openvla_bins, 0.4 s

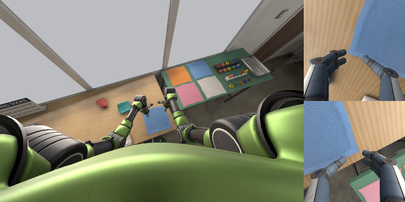R 125 46 1006, -7 22 97, 1 -98 22, 38, tips 0 -28 146, 12 27 147, -12 27 147. L -67 99 983, -7 22 97, 52 84 -15, 38, tips 0 28 145, 12 -27 146, -12 -27 146. Base. Head -5 66. Camera 1821, -1 -40 -92

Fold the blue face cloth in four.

125 128 127 128 129 128 77 128 128 128 128 128 128 128 128 128 125 128 128 128 129 128 77 128 128 128 128 128 128 128 128 128 126 131 129 128 128
